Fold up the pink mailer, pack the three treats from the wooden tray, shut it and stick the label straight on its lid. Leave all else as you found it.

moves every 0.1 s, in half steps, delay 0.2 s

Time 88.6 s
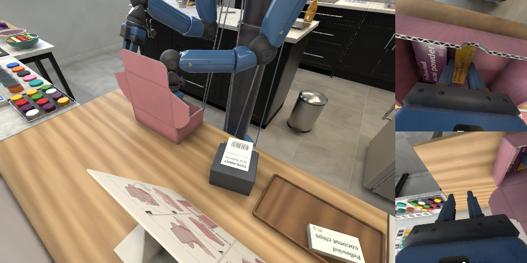C543 R426580446470588463579501438030e511559497 L471621398490598486579500439033e556557419

hold
hold
L500470500
L502438502
L506414508
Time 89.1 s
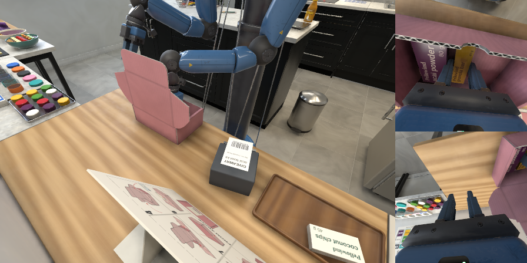C543 R426580446470588463579501438030e511559497 L471621398490599486579500439037e555557419

L514406509500500500535
L537428487
L564462460
L580486443
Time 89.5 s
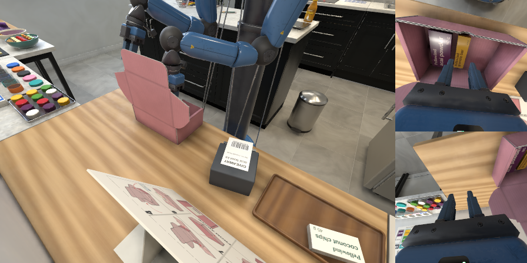C543 R426580446470588463579501438030e511559497 L473602398489598486579500439037e557558420

L589496435
L591498433
L589498433
L589498433
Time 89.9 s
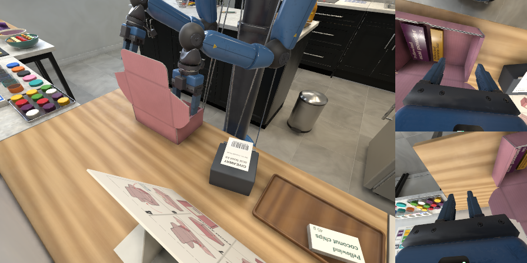C543 R426580445470588463579501438030e511559497 L493599384489598487579500439072e572560420

L587498433
L583502429498510498500
L579504425498522498500
L577506421500530500500
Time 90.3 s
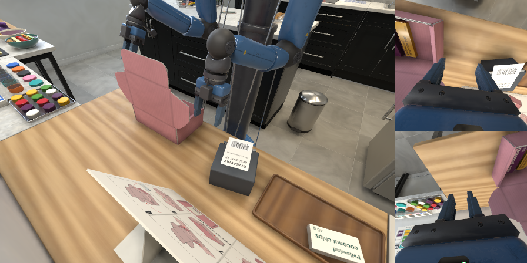C543 R426580446470588463579501438030e511559497 L510598371489598487578501438072e579561422

L573508417500534500500
L571508415498536498500
L571508417498536498500
L571508417498538500500
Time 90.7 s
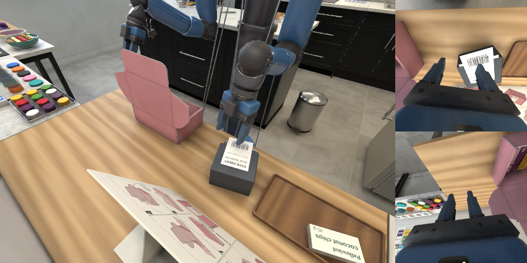C543 R426580446470588463579501438030e511559497 L528600351486598490559501419072e579561421

L573508417498538500500
L573508417498538498500
L573508417500536498500
L573506417500536498500
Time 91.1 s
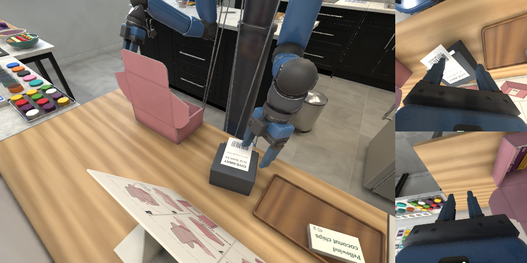C543 R426580446470588463579501438030e511559497 L542602335483598494537500407072e577560414

L571506417498538498500
L571506417498538500500
L573506417500536500500
L573506419498536498500
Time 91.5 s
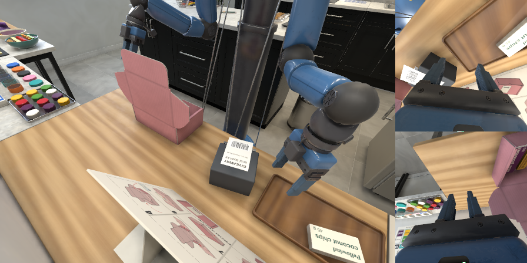C543 R426580446470588463579501438030e511559497 L557603316482598499509500400072e577557398

L573506419498536498500
L573506419498536498500
L567506423500534500500
L542504454500522500500
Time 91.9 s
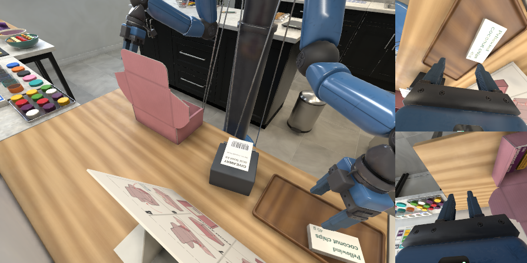C543 R426580446470588463579501438030e511559497 L573605298483598503482500402072e581549378

hold
L500498500
hold
hold
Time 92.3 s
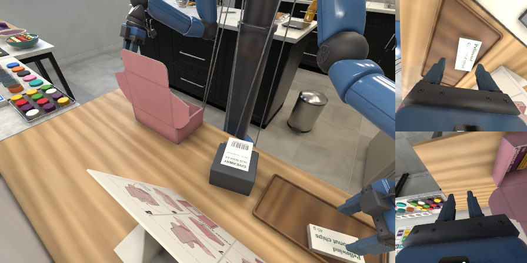C543 R426580445470588463579501438030e511559497 L581606289483598506469500405072e585540365

hold
L496536492500500500497
L495564484500498500500
L494558488
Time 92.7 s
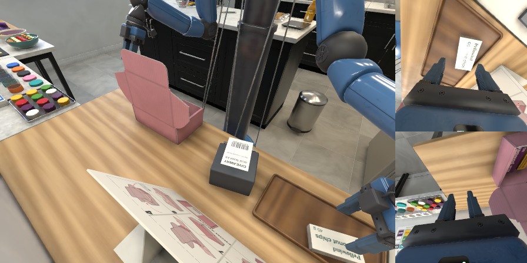C543 R426580446470588463579501438030e511559497 L580606289483598505469500405072e584540366

L496538492498500498497
L498528496
L498524498
L498514498
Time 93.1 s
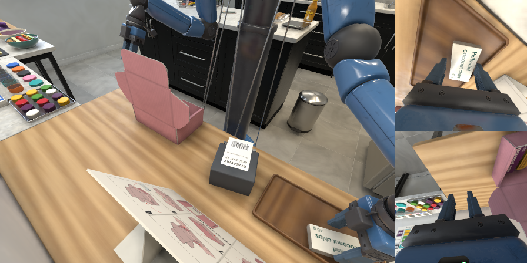C543 R426580445470588463579501438030e511559497 L579619287484599506470500405066e584534359

hold
hold
L500498502500500500497
hold
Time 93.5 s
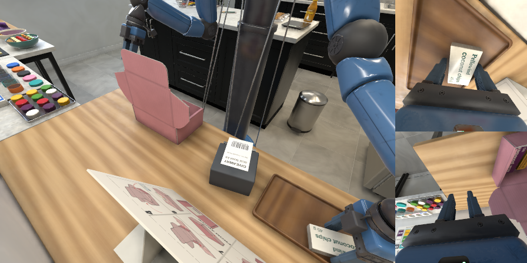C543 R426580446470588463579501438030e511559497 L579621286484599505470500405066e584532357

L500500500
hold
hold
L500500500500500500497
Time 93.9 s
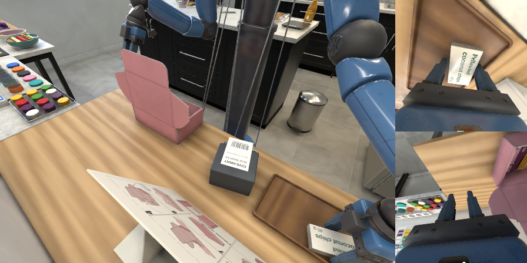C543 R426580446470588463579501438030e511559497 L579621287484599505470500405063e584533358

hold
L500498500500500500497
hold
L500498502500500500497
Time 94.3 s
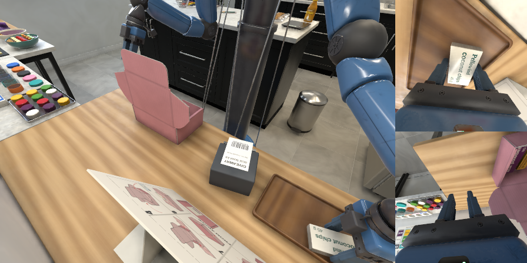C543 R426580446470588463579501438030e511559497 L579621287484599505470500405057e584532357

L500500502
hold
hold
hold
L504468502
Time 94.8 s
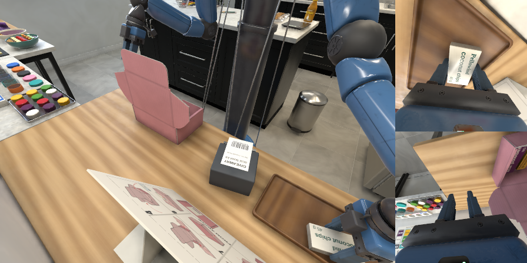C543 R426580446470588463579501438030e511559497 L579621287484599505470500405055e584533358

L502440510500498500500
L483442531500490502500
L460460554500484502500
L445468568498478502500
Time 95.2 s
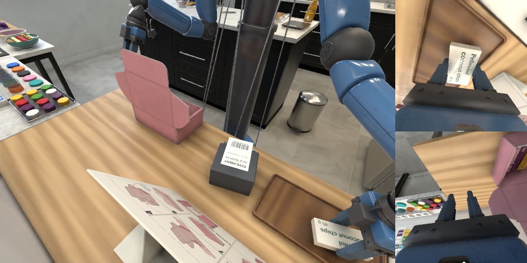C543 R426580445470588463579501438030e511559497 L579613288484599505471500404055e584537362

L437466576500474502500
L433464579500474502500
L433464581500474502500
L435464582500474502500
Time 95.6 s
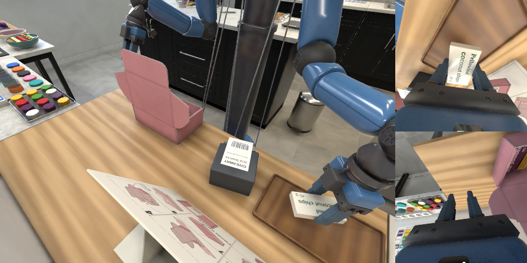C543 R426580446470588463579501438030e511559497 L567605303482598501488499401055e580550380

L433464581500474502500
L431470581502474502500
L431482581502472500500
L429490581502472500500
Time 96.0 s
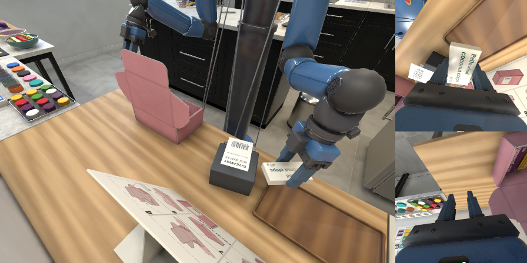C543 R426580446470588463579501438030e511559497 L553597321482598496508497400055e577557398

L427494581502472502500
L427496583502472502500
L429496583502472500500
L429496581502474500500
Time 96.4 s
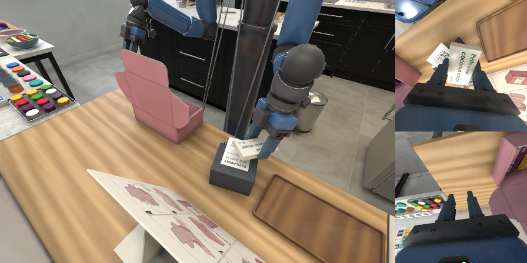C543 R426580446470588463579501438030e511559497 L536595342483598493532498405055e577561416

L427496583502474500500
L425498581502472500500
L423502579504472500500
L423504577504474500500
